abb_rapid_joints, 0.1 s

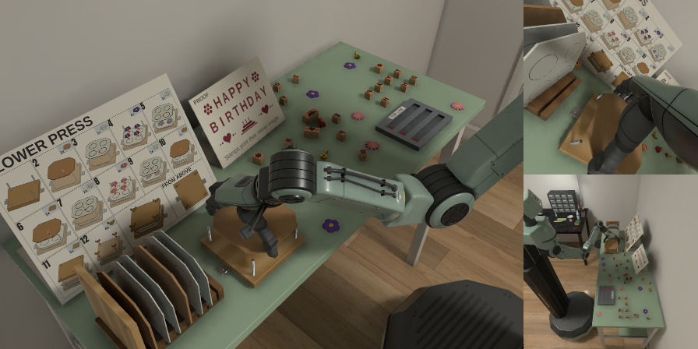R joints -67 38 84 -36 -104 46, 432 554 76, 1 -8 -100, 100 8 0, 115, tips 20 -27 139, 27 137 142, 5 138 143, -16 135 140. Torso joints 535. Base. Camera -67 930 823, 55 -47 -69, -66 -75 -1
MoveAbsJ [-67.1,38.3,84.4,-35.5,-104.2,46.1], vmax, fine, tool0;
g_MoveTo 115.2;
Set_thumb [19.6,-27.0,139.2];
Set_index [27.2,137.3,142.1];
Set_middle [5.2,137.8,143.1];
Set_ring [-16.3,134.9,140.1];
Set_torso [534.9];
Set_base [0.0,0.0,0.0];

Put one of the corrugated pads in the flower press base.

MoveAbsJ [-68.1,40.2,79.7,-38.2,-104.3,46.2], vmax, fine, tool0;
Set_thumb [18.0,-24.8,139.9];
Set_index [27.3,128.6,145.9];
Set_middle [4.8,133.0,143.8];
Set_ring [-16.1,132.2,141.0];
